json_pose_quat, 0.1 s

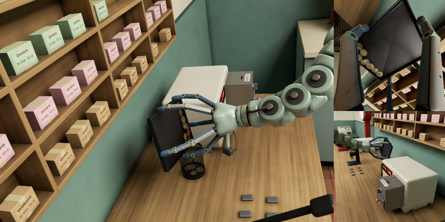R 795 313 214, 97 -9 -24, 21 -23 95, 169, tips 0 -95 192, 110 -36 186, 51 71 191, -52 72 192, -103 -33 189. Camera 520 1064 717, 31 -82 -49, -95 -27 -16
{"arm": {"position": [0.795, 0.313, 0.214], "rotation": [0.411, 0.634, 0.464, 0.462], "gripper": 0.169, "thumb": [0.000, -0.095, 0.192], "index": [0.110, -0.036, 0.186], "middle": [0.051, 0.071, 0.191], "ring": [-0.052, 0.072, 0.192], "little": [-0.103, -0.033, 0.189]}}

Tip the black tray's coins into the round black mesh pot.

{"arm": {"position": [0.823, 0.309, 0.213], "rotation": [0.413, 0.636, 0.462, 0.460], "gripper": 0.153, "thumb": [0.002, -0.056, 0.197], "index": [0.102, -0.034, 0.190], "middle": [0.044, 0.042, 0.194], "ring": [-0.041, 0.053, 0.195], "little": [-0.103, -0.034, 0.189]}}
